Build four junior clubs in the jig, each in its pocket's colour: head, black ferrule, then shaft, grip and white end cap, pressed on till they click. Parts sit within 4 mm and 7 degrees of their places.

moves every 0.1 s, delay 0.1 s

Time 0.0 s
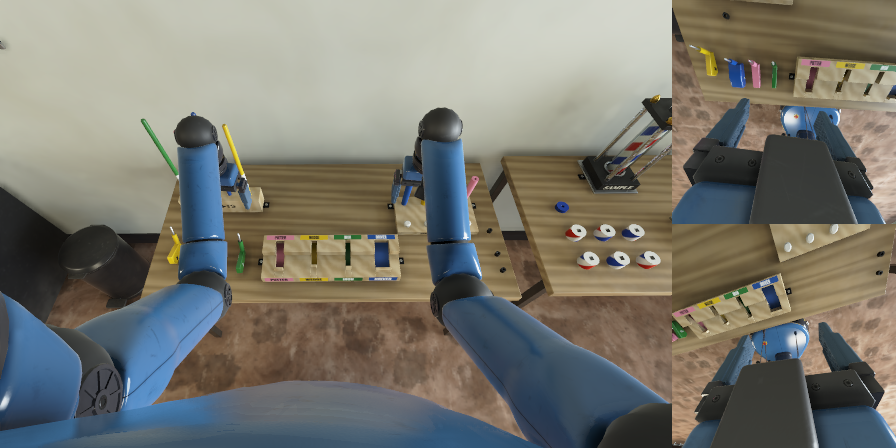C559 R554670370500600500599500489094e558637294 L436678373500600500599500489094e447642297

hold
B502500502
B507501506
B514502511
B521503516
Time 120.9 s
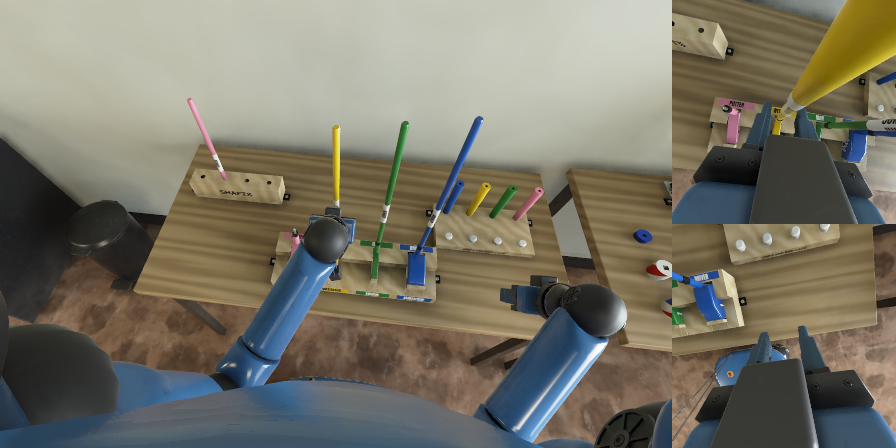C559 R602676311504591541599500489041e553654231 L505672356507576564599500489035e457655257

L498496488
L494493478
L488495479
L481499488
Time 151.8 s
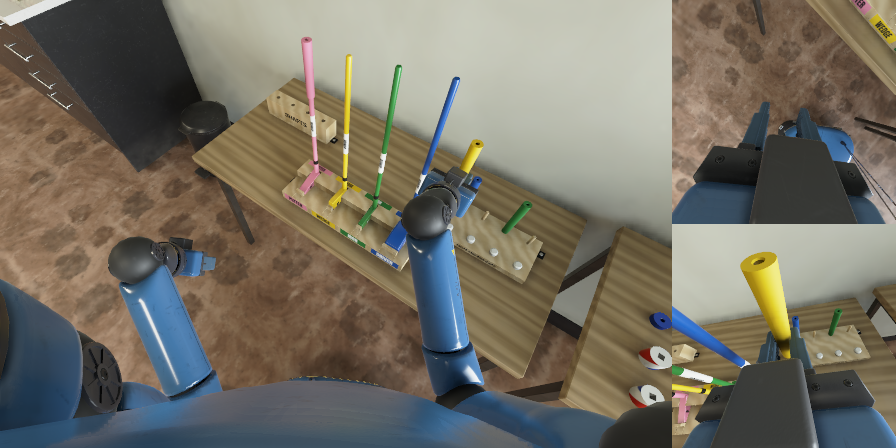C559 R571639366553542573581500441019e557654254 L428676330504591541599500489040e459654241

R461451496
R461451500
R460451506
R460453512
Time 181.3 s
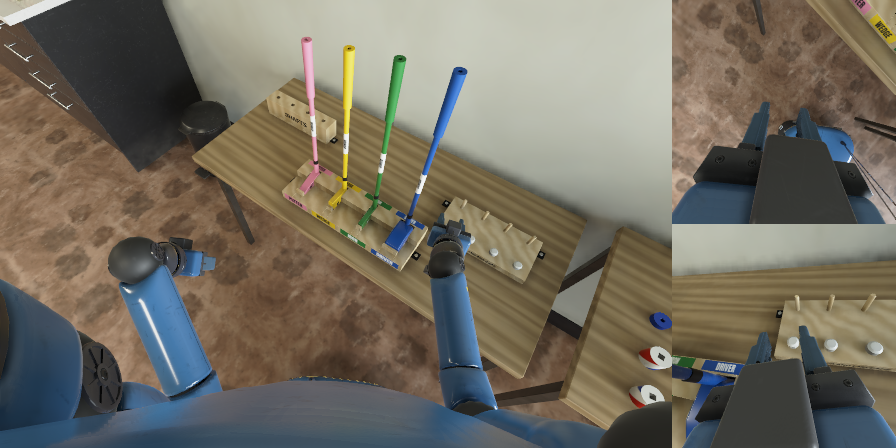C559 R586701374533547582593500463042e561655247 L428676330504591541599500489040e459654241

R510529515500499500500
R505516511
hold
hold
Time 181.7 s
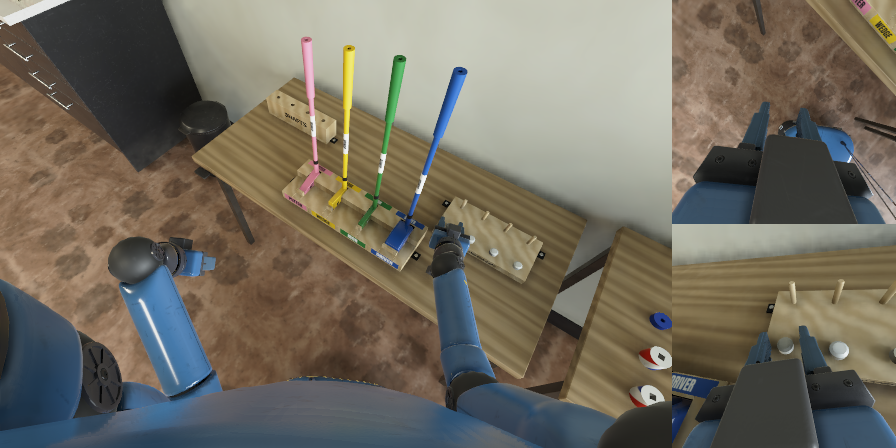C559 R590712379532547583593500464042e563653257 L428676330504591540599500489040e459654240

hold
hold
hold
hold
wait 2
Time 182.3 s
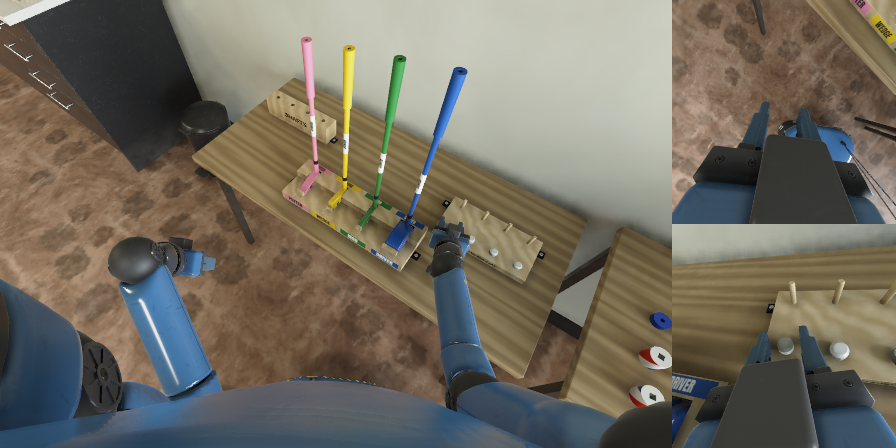C559 R590712379532547582593500464042e563653258 L428676330504591541599500489040e459654241

hold
R500499501500500500460
R500499501500500500460
R500500500500500500460
R500500499500500500468
hold
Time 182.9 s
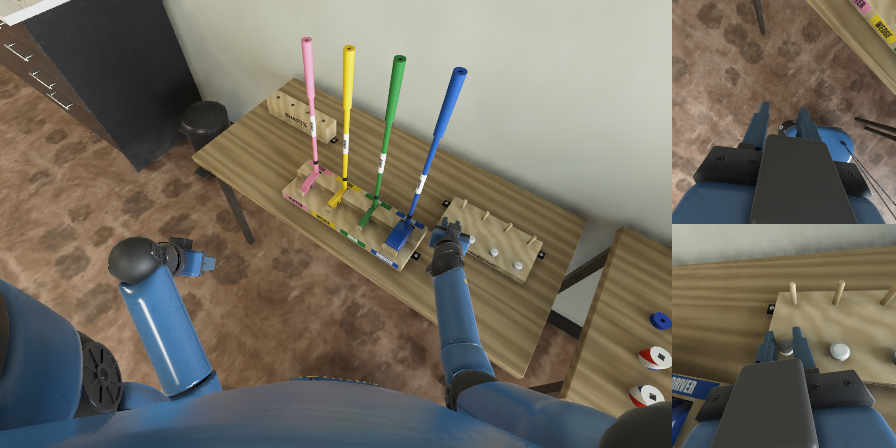C559 R590712380532547583593500464022e563653258 L428676330504591541599500489040e459654241

hold
R500497500
R499485499
R497470497
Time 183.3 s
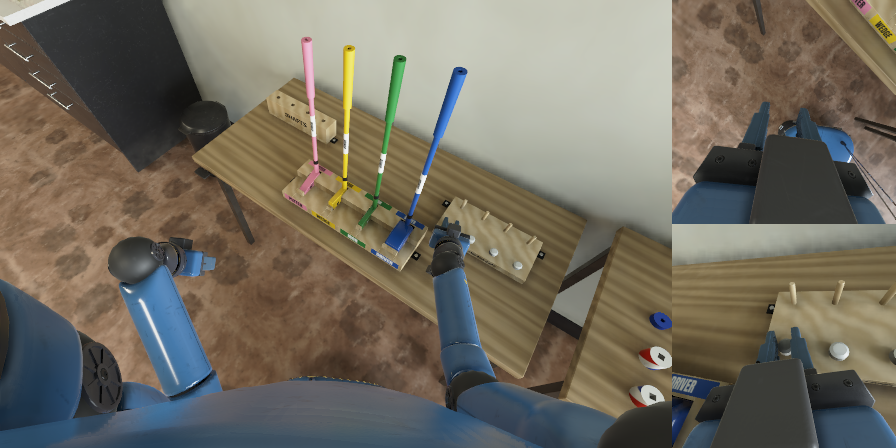C559 R590711380532547582593500464021e563653258 L428676330504591541599500489040e459654241

R489456491
R481448486500499500500
R474447482500498499500
R469448481501498499500
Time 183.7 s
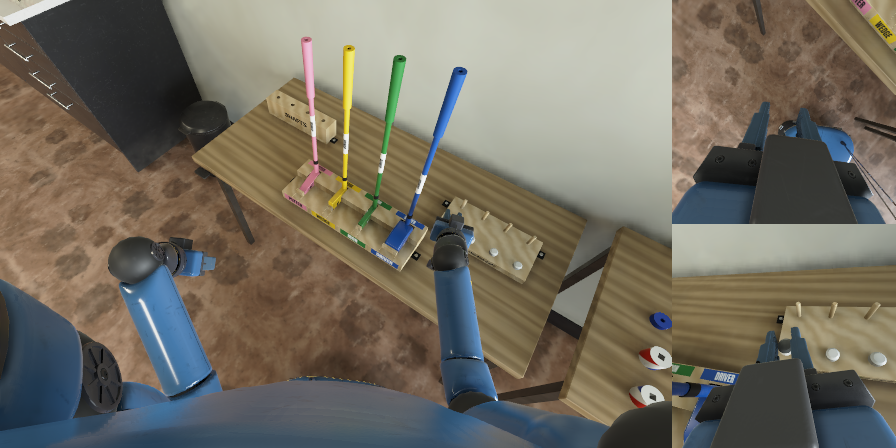C559 R586694376531547582593500464021e561654249 L428676330504591540599500489040e459654241

R465450482501498500500
R463452483
R461453485501499500500
R458453488501498500500
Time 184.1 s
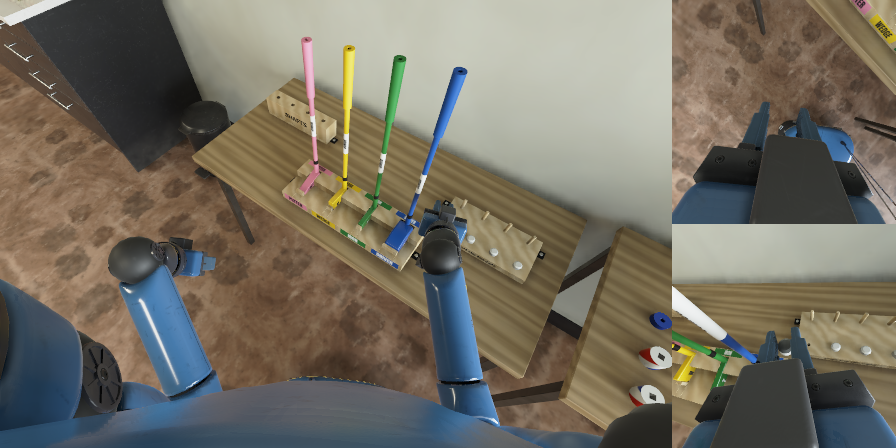C559 R571672368529547584594500467021e561655240 L428676330504591541599500489040e459654241

R457454493
R456454497
R455455502500500500500
R454456508
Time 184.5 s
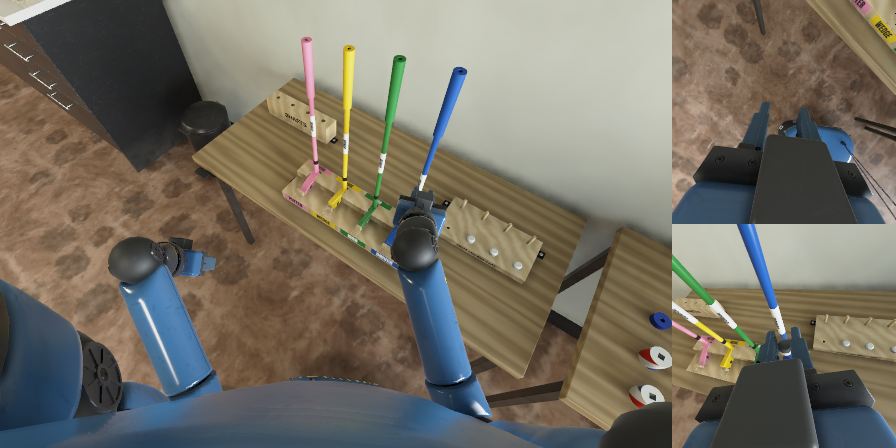C559 R552652364527546584595500469021e559655244 L428676330504591541599500489040e459654241

R455457513
R456457518
R457458523
R459460527
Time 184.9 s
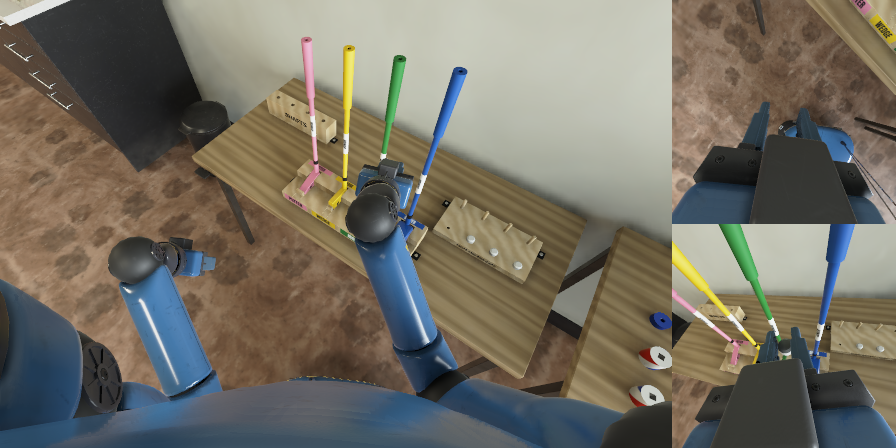C559 R532633369527546584595500469021e548651261 L428676330504591541599500489040e459654241

R461461531
R463462535500501500500
R466463538
R468465540500501500500
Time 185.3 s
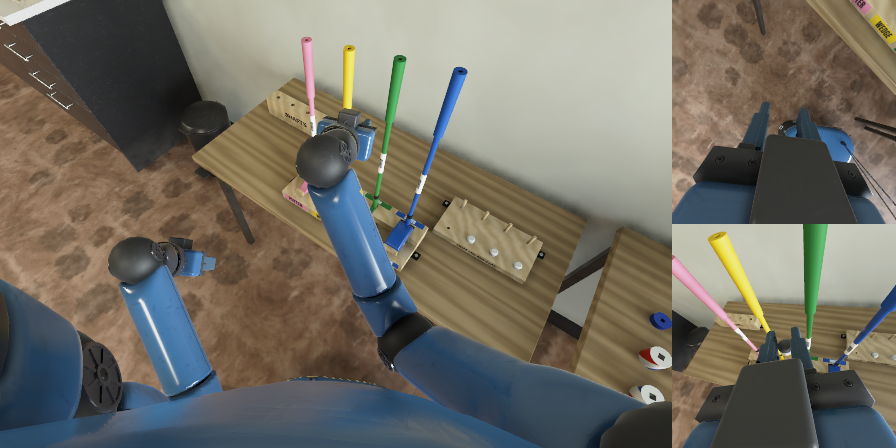C559 R515616382528546584595500468021e532640281 L428676330504591541599500489040e459654241

R470466543
R472467546500501501500
R474470548500501501500
R476472549501501500500
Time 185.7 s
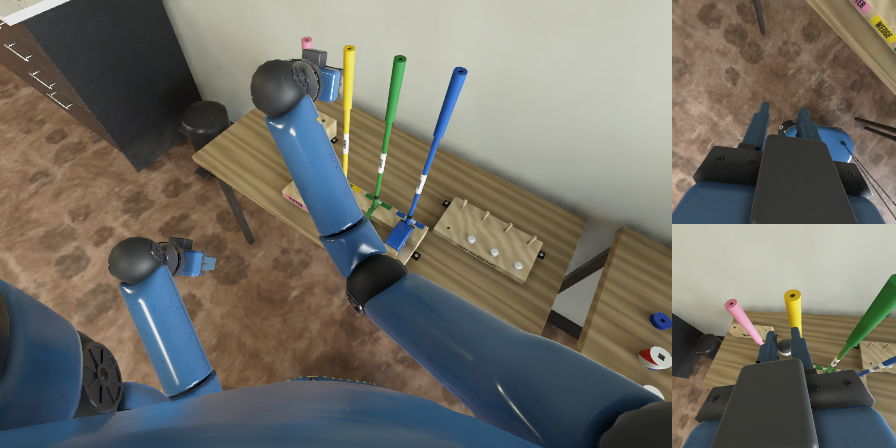C559 R501601401530547583594500466021e520620298 L428676330504591541599500489040e459654241

R480478545501501500500
R483484541
R489494530500500501500
R495503517
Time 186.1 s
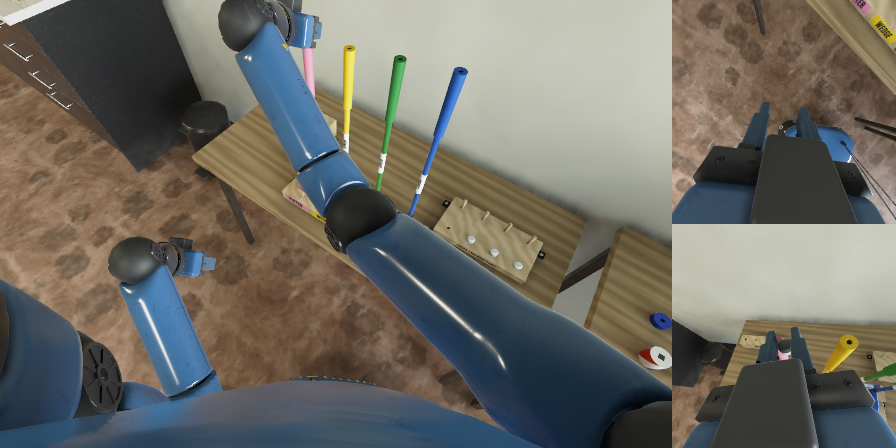C559 R492591420532546583593500464021e513595310 L428676330504591541599500489040e459654241

R498506508
R500504502500500500500
R500502500
hold
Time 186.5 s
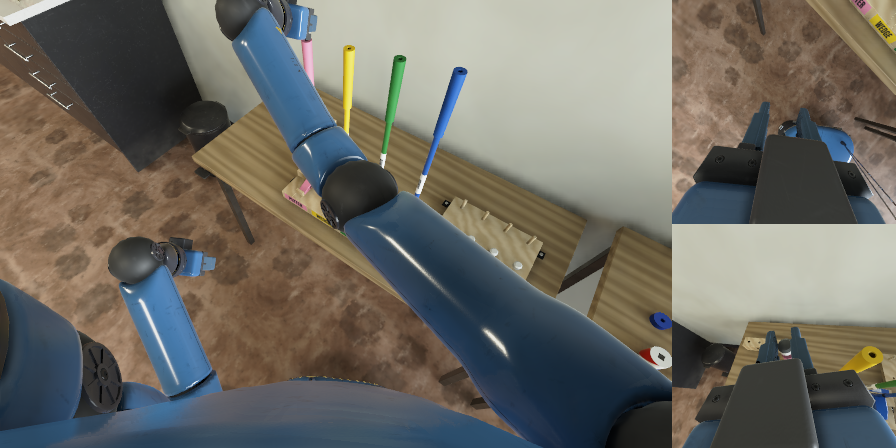C559 R490592425532547582593500464021e513589313 L428676330504591541599500489040e459654241

hold
hold
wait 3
R500500499
hold
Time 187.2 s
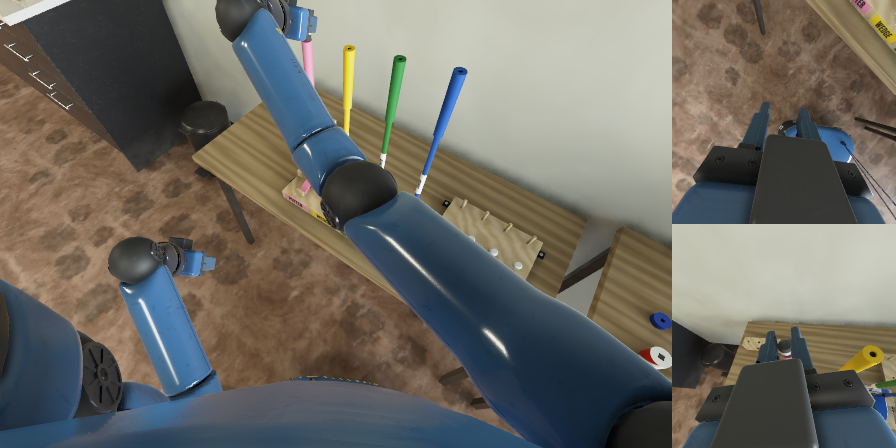C559 R490592425532547582593500464021e513589313 L428676330504591541599500489040e459654241

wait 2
R500501500
R500503500
R500504499
R500504499
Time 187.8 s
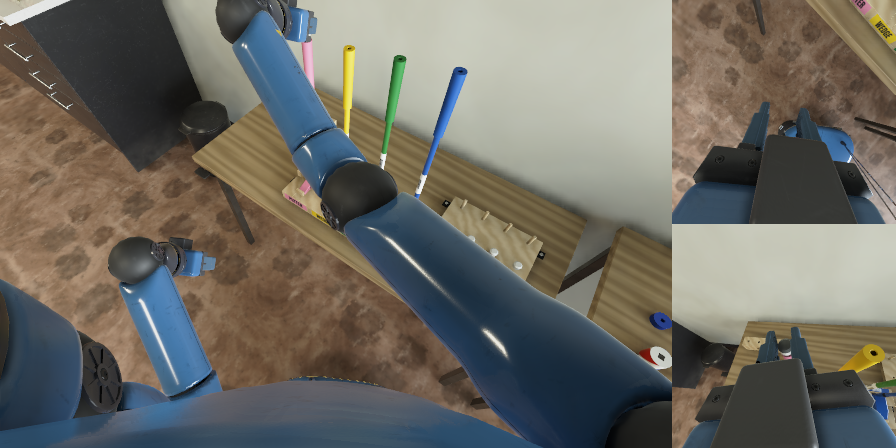C559 R490593425532547582593500464021e513590313 L428676330504591541599500489040e459654241

R500504500
R500507500
R500512501499500500500
R501519502497500500500
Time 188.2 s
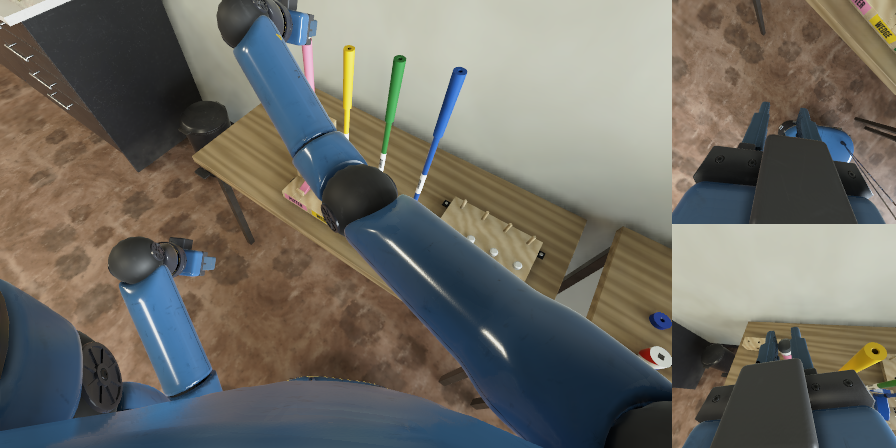C559 R490594425532546583593501464021e513591313 L428676330504591541599500489040e459654241

R501525503495500500500
R501531504
R499529504495500500500
R499520502
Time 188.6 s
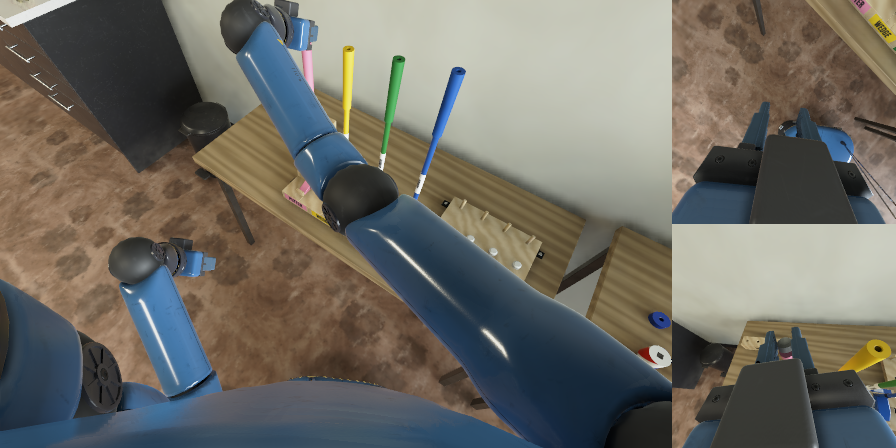C558 R490597426532546583593500464023e513591314 L428676331504591541599500489040e458654242

R500508500497500500500
R501500499499500500500
R501498499
hold
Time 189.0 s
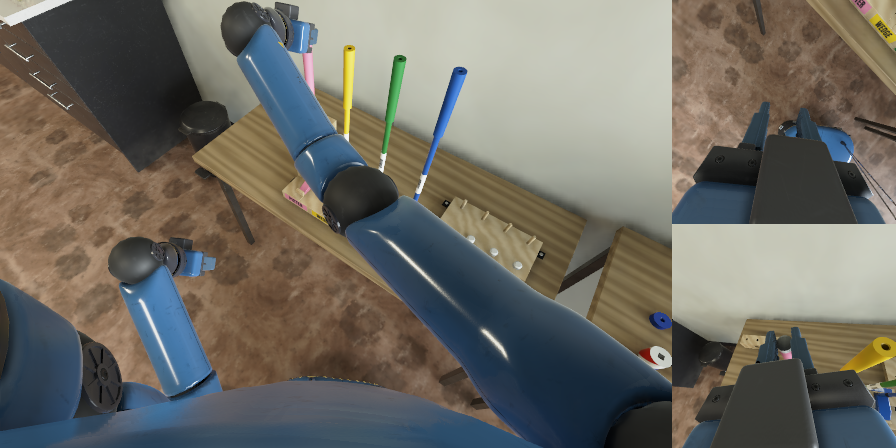C559 R490598425532547582593500464022e513591312 L428676330504591541599500489040e459654241

R500498499
hold
R500498499500500500520
hold
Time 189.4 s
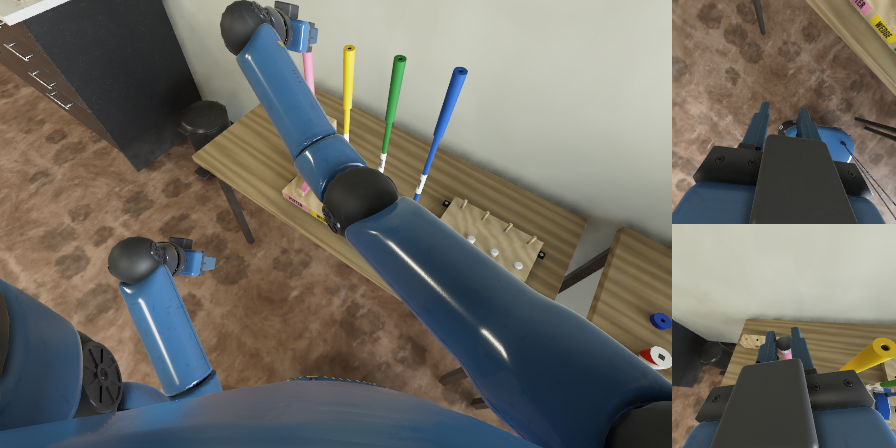C559 R490598425532547582593500464022e513591312 L428676330504591541599500489040e459654241

hold
hold
hold
hold
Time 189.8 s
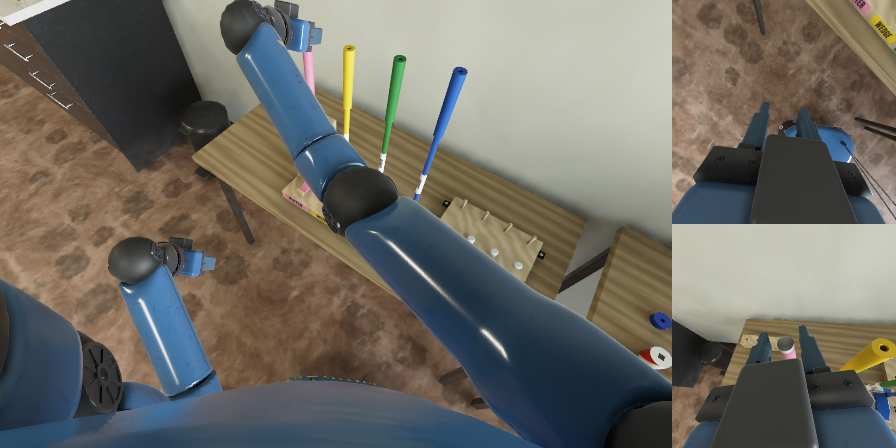C559 R490598425532547582593500464042e513591312 L428676330504591541599500489040e459654241

R500498498
R497491490
R494484480
R496485475
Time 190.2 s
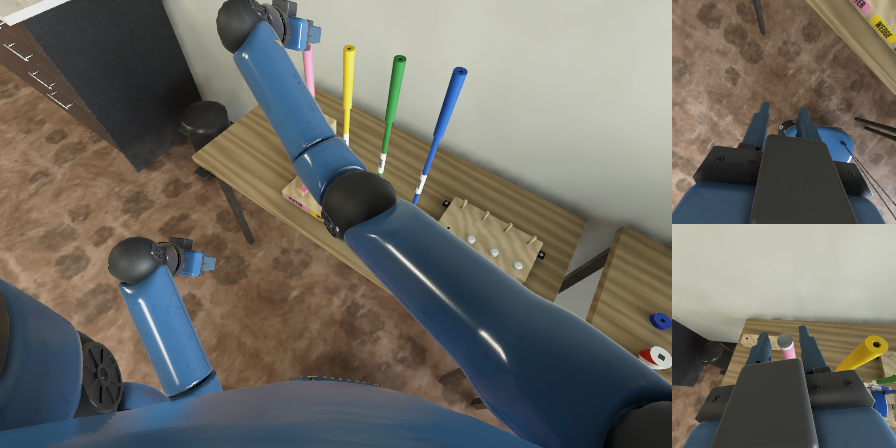C559 R489595422532548582593500464042e513592311 L428676330504591540599500489040e459654240

R501493473500501500500
R510508472
R518521471
R527533470500502500500
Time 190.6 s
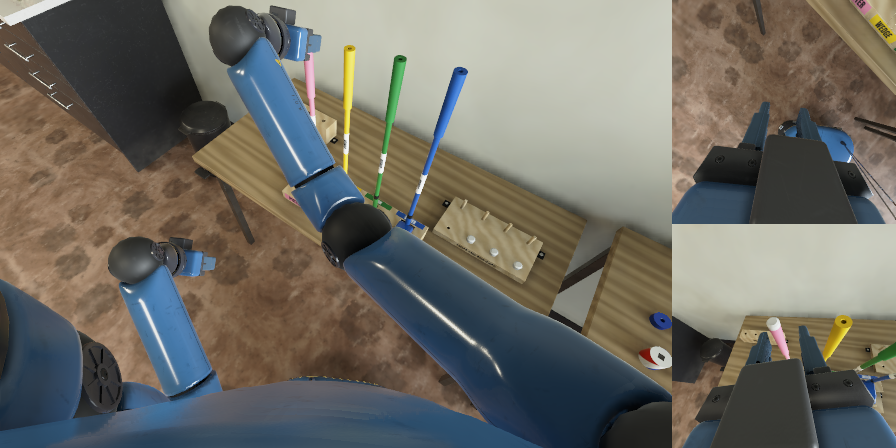C559 R491595410532548582593500464042e513603306 L428676330504591541599500489040e459654241

R533540468
R537544468501502499500
R538544469
R539544470500502500500
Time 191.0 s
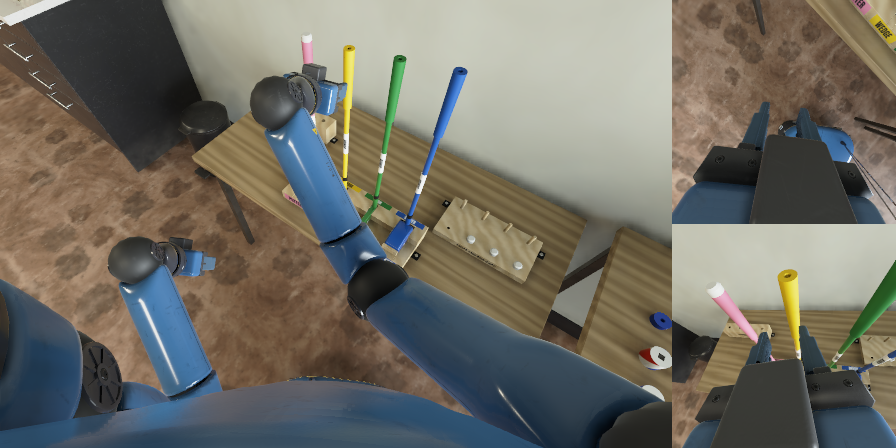C559 R505612396534547582592500462042e522625295 L428676330504591540599500489040e459654241

R540544471500503500500
R541543472
R541542472500503499500
R541541473500503500500
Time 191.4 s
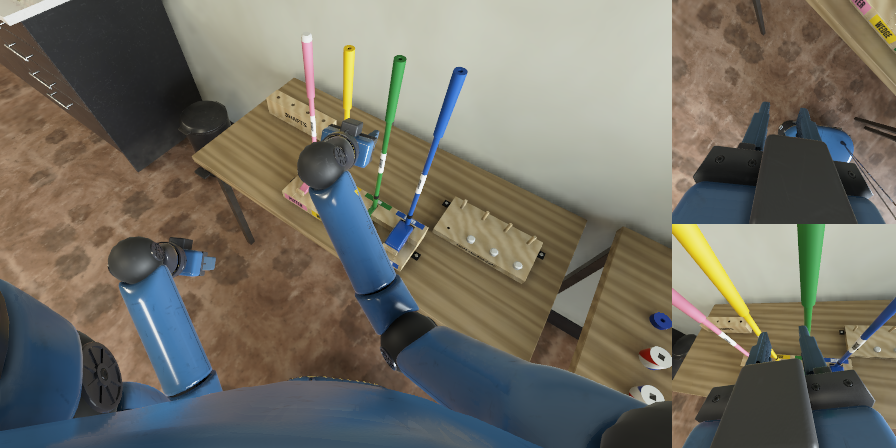C559 R522631384536547581591500460042e536642279 L428676330504591540599500489040e459654241

R541541473500503500500
R543541474500503500500
R543540475500503500500
R544540476500504500500
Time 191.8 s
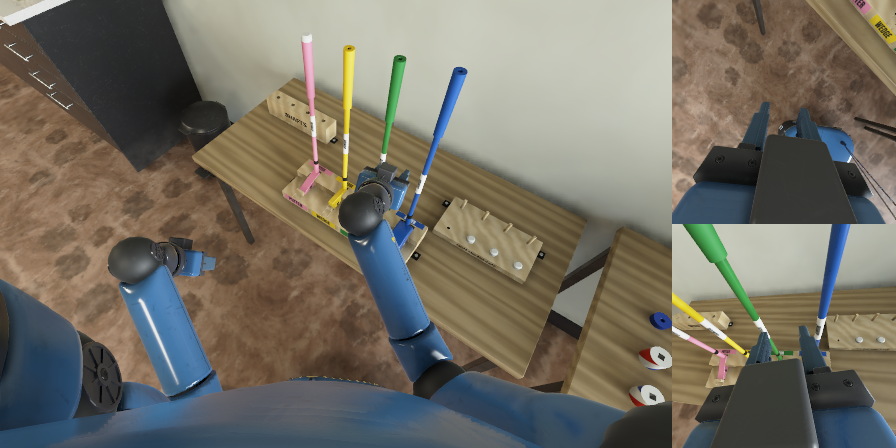C559 R541649372539547579590500456042e549651262 L428676330504591541599500489040e459654241

R545540477500504500500
R546540480500504500500
R547540482500504499500
R547540485500504499500
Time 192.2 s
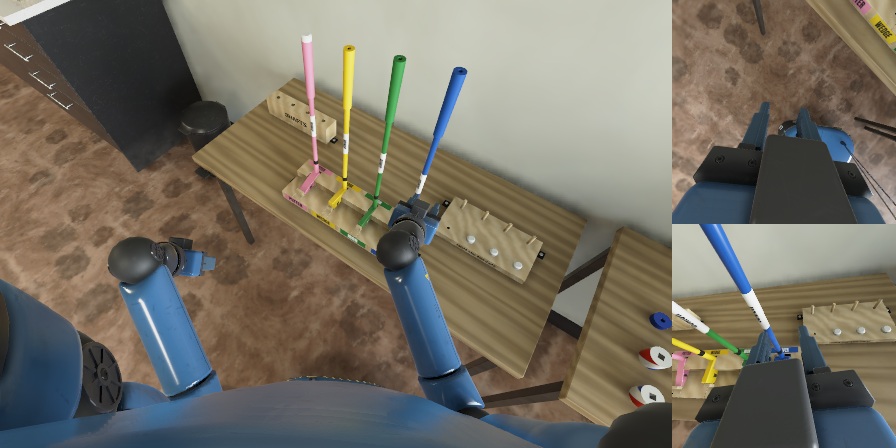C559 R561667363543547577587500451042e559655245 L428676330504591541599500489040e459654241

R548540488500504500500
R548541493500504500500
R548542498500504500500
R547542505500503500500
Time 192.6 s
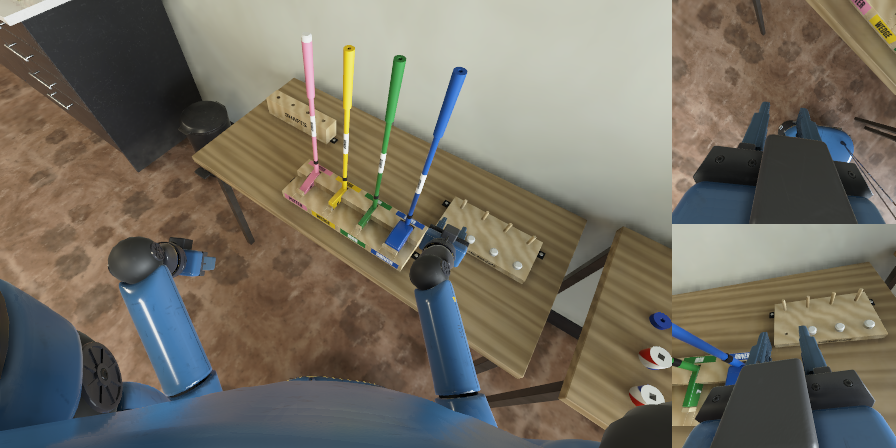C559 R582685359548547574584500446042e561655236 L428676330504591541599500489040e459654241

R544542511500503500500
R538542517500503500500
R531540520500503500500
R521532518
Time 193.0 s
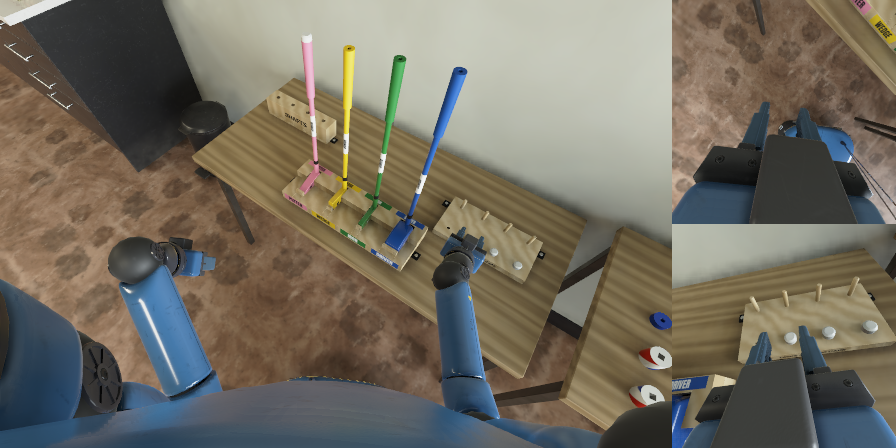C559 R600704364551546572581500442042e561655243 L428676330504591541599500489040e459654241

R511522514499501500500
R504511508
hold
hold
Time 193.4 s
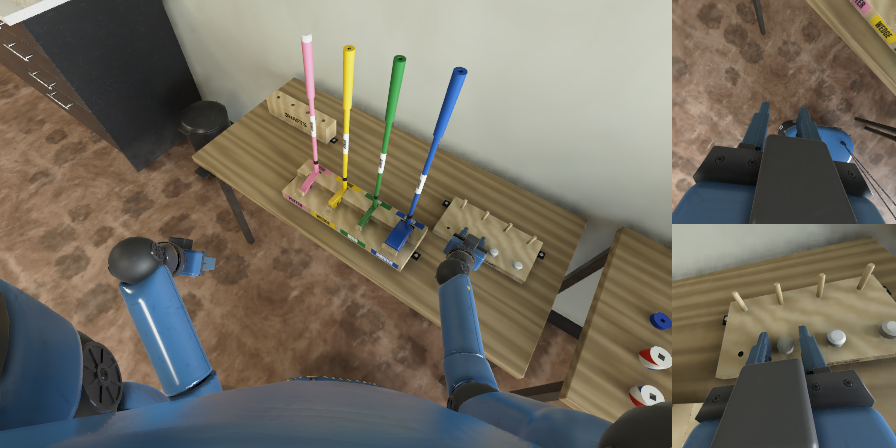C559 R605712369552547571581500441042e563654254 L428676330504591541599500489040e459654241

hold
hold
hold
R500500500500500500460
R500500500500500500460
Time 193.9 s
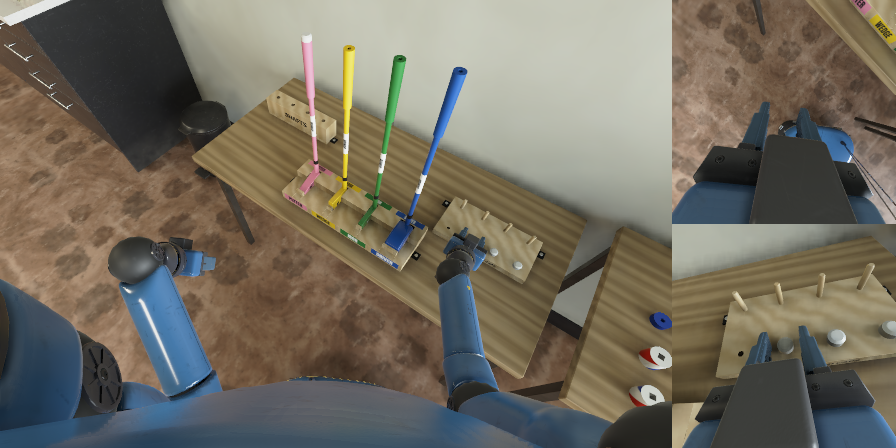C559 R605712369552547571581500441042e563654254 L428676330504591540599500489040e459654241

R500500500500500500460
R500500500500500500464
hold
hold
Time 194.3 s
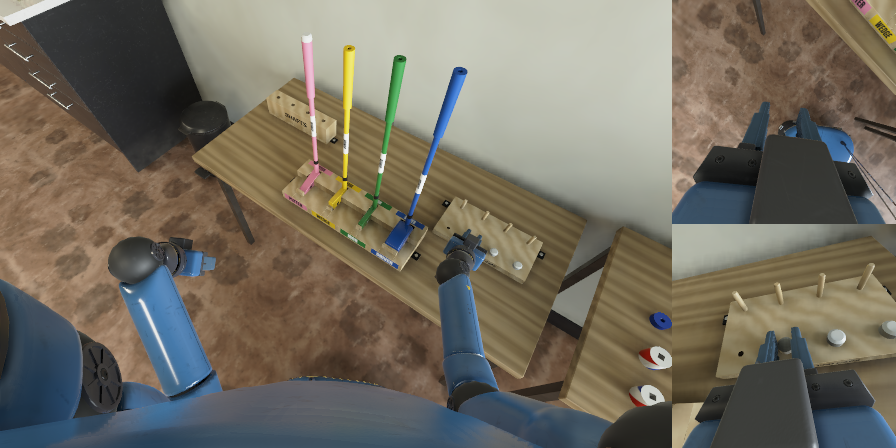C559 R605712369552547571581500441022e563654254 L428676330504591541599500489040e459654241

R500497500
R499484500
R497469499
R489455497501500499500
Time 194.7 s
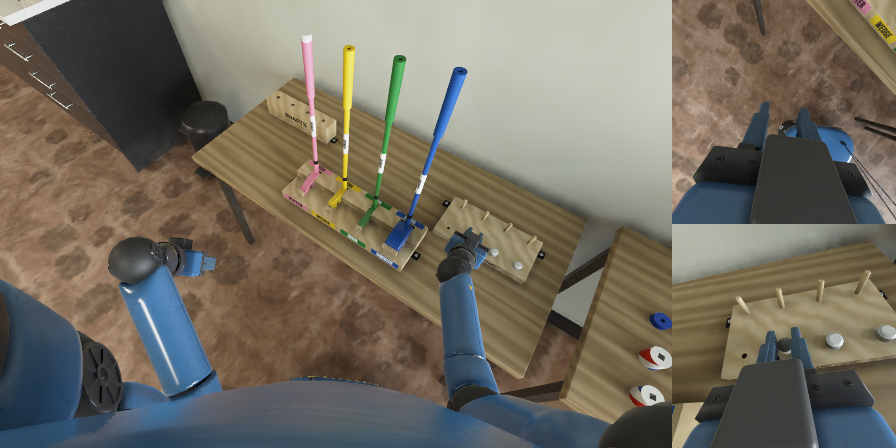C559 R604707369552547571581500441021e563654253 L428676330504591540599500489040e459654240

R480446494502501499500
R472444492502501499500
R467446492502500499500
R463448492502500498500
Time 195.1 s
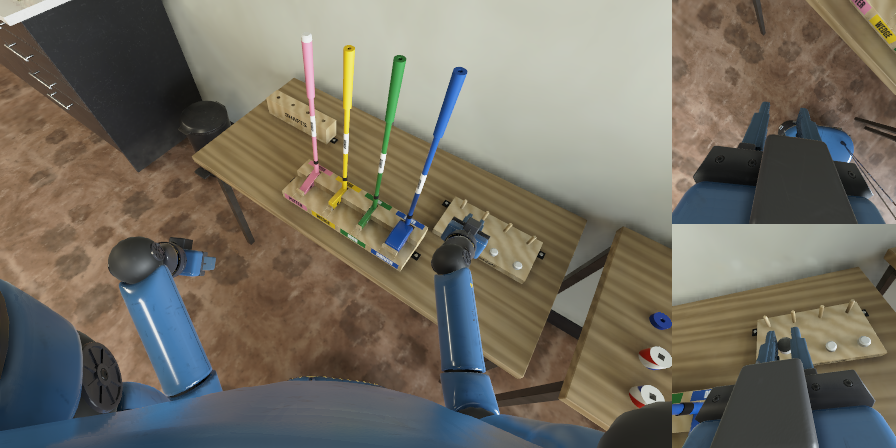C559 R595685366553545572580500440021e561655245 L428676330504591541599500489040e459654241

R461450493
R461451495501501499500
R460450497502501499500
R459451499
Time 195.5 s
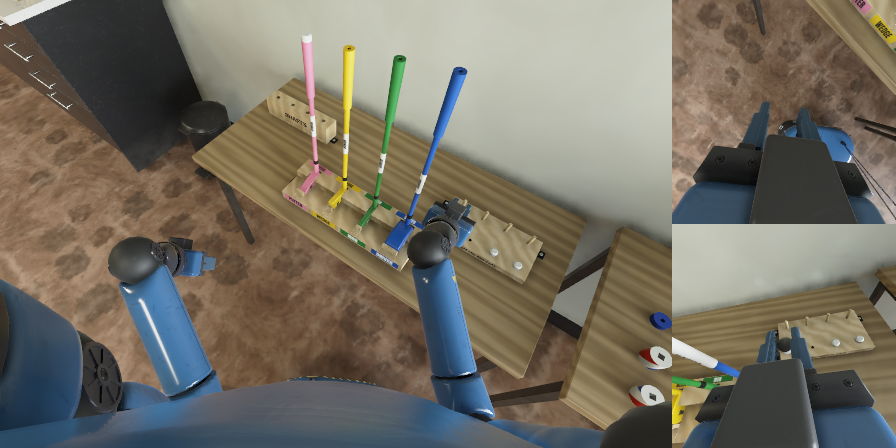C559 R578663363554543572580500440021e560655243 L428676330504591541599500489040e459654241

R458451501501501499500
R458451504
R459451507
R459451510
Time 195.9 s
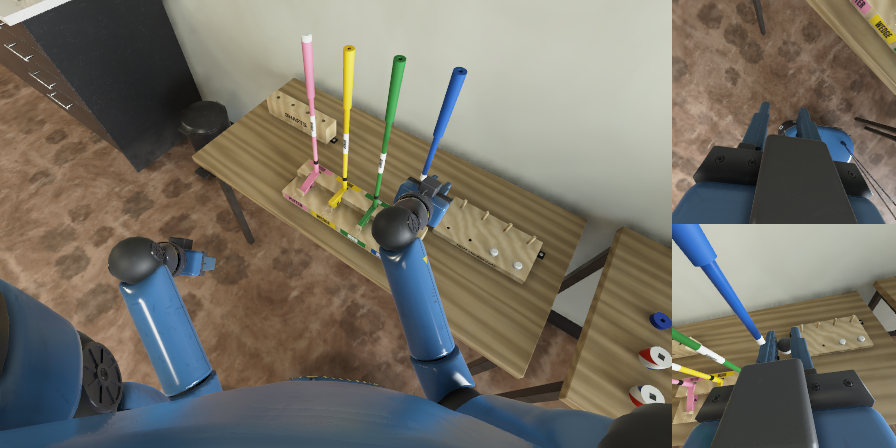C559 R559642363555542573580500440021e555654253 L428676330504591541599500489040e459654241

R460451513
R461452516
R461453519499500501500
R463454523499499501500
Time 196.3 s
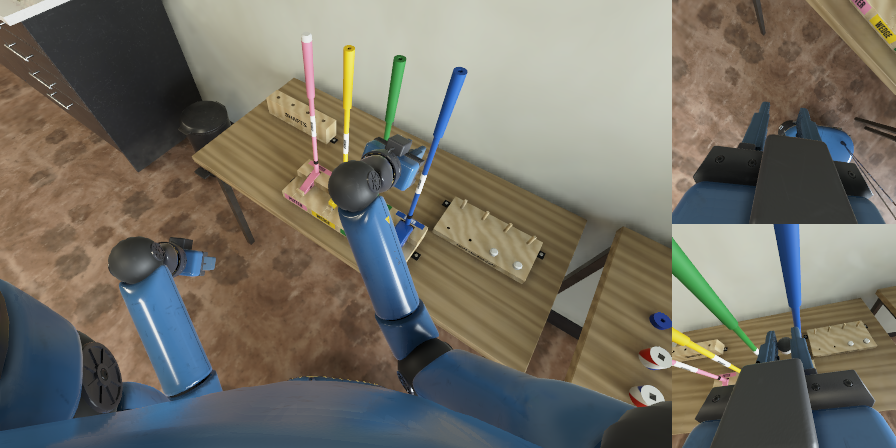C559 R542621369555542572580500439021e543648270 L428676330504591541599500489040e459654241

R464455527499499501500
R466457531499499501500
R468459535499499501500
R471462540499499501500
